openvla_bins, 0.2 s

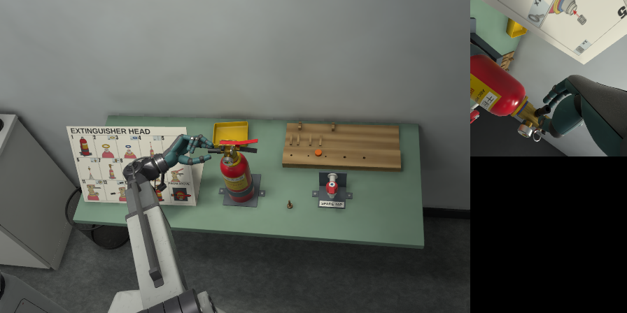R -83 -16 1582, 98 4 -21, 15 -82 55, 26, tips 15 27 122, 23 68 122, 6 68 123, -8 29 72, -17 31 64. Base. Camera 1557, -15 -54 -83

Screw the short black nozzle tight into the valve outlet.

128 128 128 50 125 145 70 128 128 128 128 127 129 128 128 128 128 128 129 128 128 130 128 128 128
